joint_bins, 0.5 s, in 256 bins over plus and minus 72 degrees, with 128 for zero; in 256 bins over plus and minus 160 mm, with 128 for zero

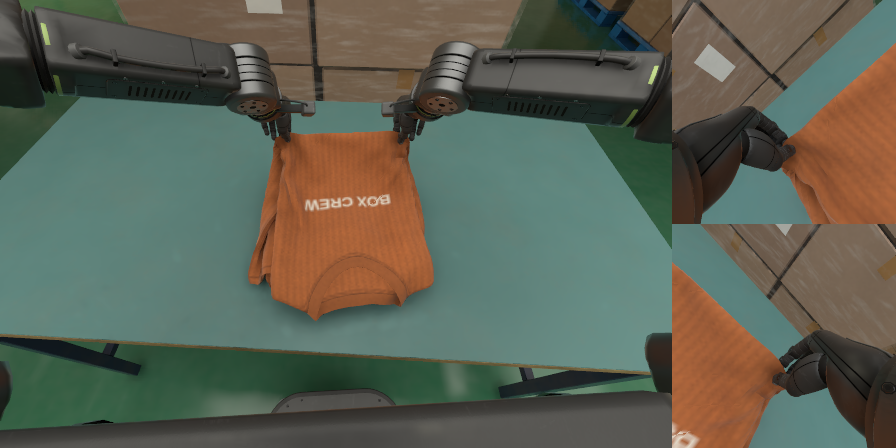R joints 103 43 -109 101 62 -59 68, 597 -160 165, 2 1 -100, 100 3 2, 1, tips 13 35 103, 18 50 107, 0 48 106, -10 39 103, -23 41 92. L joints 114 24 -124 95 70 -50 78, 606 73 166, 2 0 -100, -100 7 -2, 0, tips 17 -40 101, 16 -52 106, 4 -47 104, -11 -43 102, -23 -44 92. Torso joints 689. Base. Head -3 55. Camera 126 -4 548, 57 -3 -82, -5 -100 0

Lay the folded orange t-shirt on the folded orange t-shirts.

117 116 129 101 143 133 109 0 128 128 128 128 128 128 128 128 128 128 128 128 128 128 128 112 119 132 98 146 130 102 0 128 128 128 128 128 128 128 128 128 128 128 128 128 128 128 128 128 128 128 128 128
